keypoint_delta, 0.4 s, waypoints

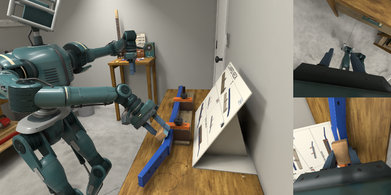R 32 388 660, 68 71 -18, -69 70 17, 39. L -102 276 1201, -1 100 0, -11 0 -99, 53. Base. Camera 1338, -2 35 94, 100 7 0

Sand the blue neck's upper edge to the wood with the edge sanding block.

R496506480473527507527473493 L502500499499500501499500501 B500500500
